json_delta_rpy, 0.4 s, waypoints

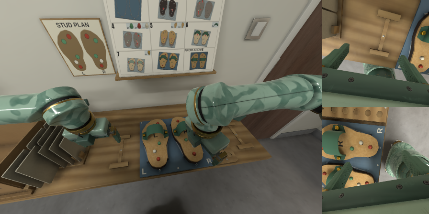R 354 -138 168, 11 -21 -97, -89 -46 -1, 110. L 385 221 139, 14 1 -99, 14 -99 1, 110. Base. Head 0 43. Camera 175 0 508, 74 0 -68, 0 -100 0

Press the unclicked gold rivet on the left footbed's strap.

{"right": {"position": {"x": -2.3, "y": -9.8, "z": 0.7}, "rotation": {"roll": -1.0, "pitch": 0.1, "yaw": 0.8}}, "left": {"position": {"x": 0.5, "y": 0.3, "z": -0.5}}, "base": {"forward": -0.1, "left": -0.2, "turn_left": 0.0}, "head": {"pan": -0.1, "tilt": 0.0}}
